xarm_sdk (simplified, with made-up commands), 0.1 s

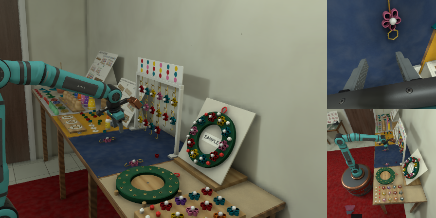R 673 165 88, 27 21 -94, -15 97 17, 56. Base. Camera 91 -1139 601, 54 80 -26, 84 -54 6
arm.set_servo_cartesian([672.7, 164.9, 88.4, 169.7, 17.0, -174.4])
arm.set_gripper_position(431)
base.move(0.0, 0.0, 0.0)

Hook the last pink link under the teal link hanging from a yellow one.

arm.set_servo_cartesian([654.1, 186.0, 83.1, 171.5, 6.1, -172.5])
base.move(0.2, -0.1, 0.0)
